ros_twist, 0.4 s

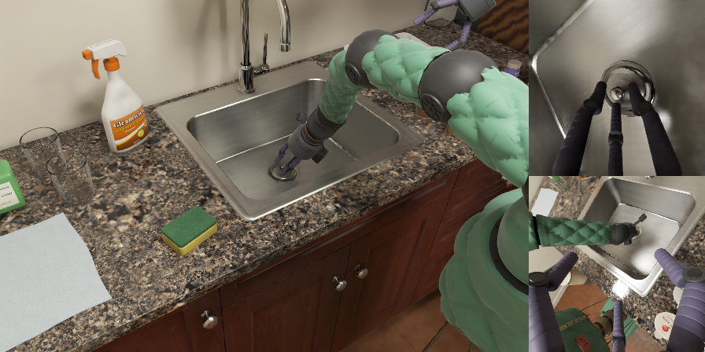R 525 -97 1178, 38 63 -68, 86 -52 -1, 102. L 711 130 770, 43 26 -87, 7 -96 -25, 34. Camera -113 714 1615, 64 -40 -66, -53 -85 0

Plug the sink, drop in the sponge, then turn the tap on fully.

right_twist: {linear: {x: 0.000, y: 0.000, z: 0.000}, angular: {x: 0.00, y: 0.00, z: 0.00}}
right_gripper: {position: 0.102}
left_twist: {linear: {x: -0.045, y: 0.106, z: 0.168}, angular: {x: 0.12, y: -0.05, z: 0.36}}
left_gripper: {position: 0.045}
